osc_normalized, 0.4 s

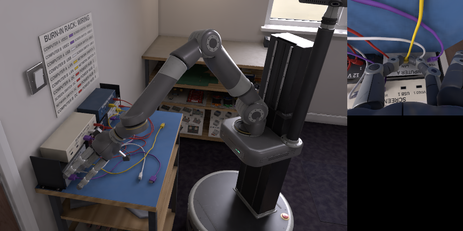R 790 -19 36, 64 -30 -71, 50 86 9, 7, tips 0 -14 174, 30 123 158, 0 16 178, -30 126 155. Base. Camera 812 855 756, -34 -78 -52, -92 38 3

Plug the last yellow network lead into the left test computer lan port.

[0.019, -0.011, -0.005, 0.000, 0.000, 0.000, 1.00, 0.000, 0.000, 0.000, 0.000, 0.000, 0.000, 0.000, 0.000, 0.000, 0.000, 0.000, 0.000, 0.000, 0.000, 0.000]
